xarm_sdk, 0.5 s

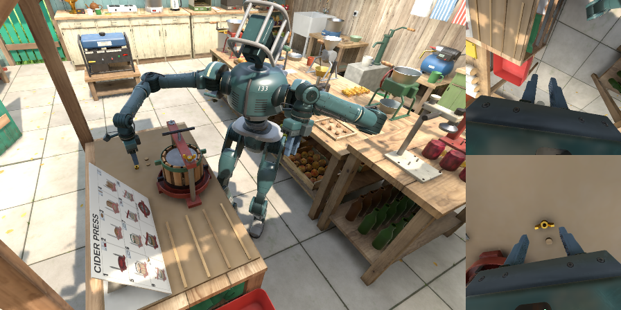R 489 -418 82, -2 1 -100, -58 -81 0, 62. L 392 273 318, 26 0 -97, -84 49 -23, 24. Base. Camera 1095 348 846, -71 -30 -64, -42 90 5
right.set_servo_cartesian([489.2, -417.8, 82.3, -179.9, 1.1, -35.8])
right.set_gripper_position(477)
left.set_servo_cartesian([392.4, 273.3, 317.7, -166.8, 7.6, -118.6])
left.set_gripper_position(182)
base.move(0.0, 0.0, 0.0)

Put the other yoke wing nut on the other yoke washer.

right.set_servo_cartesian([486.8, -419.4, 72.7, -180.4, 0.2, -39.4])
left.set_servo_cartesian([392.6, 273.4, 317.5, -166.8, 7.6, -118.6])
base.move(0.1, 0.0, 0.0)
